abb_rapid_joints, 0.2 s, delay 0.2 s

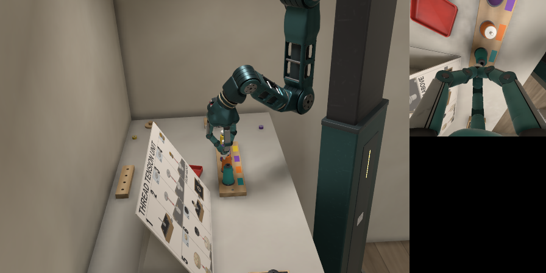R joints -80 -7 134 -34 -100 -137, 186 248 142, 1 1 -100, -93 -38 -1, 0, tips 0 -9 151, 6 3 151, -8 4 151. Torso joints 750. Base. Camera -536 1158 822, 58 -66 -48, -77 -63 -6
MoveAbsJ [-79.8,-6.9,134.2,-33.8,-100.5,-136.7], vmax, fine, tool0;
g_MoveTo 0.0;
Set_thumb [0.0,-8.6,151.2];
Set_index [5.5,3.2,151.1];
Set_middle [-7.5,4.3,151.4];
Set_torso [750.0];
Set_base [0.0,0.0,0.0];

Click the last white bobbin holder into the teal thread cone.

MoveAbsJ [-82.1,-7.9,135.1,-33.9,-101.2,-136.0], vmax, fine, tool0;
g_MoveTo 2.1;
Set_thumb [0.0,4.5,143.9];
Set_index [-11.3,-6.1,139.1];
Set_middle [9.7,-5.2,139.3];
Set_base [0.2,0.0,0.0];
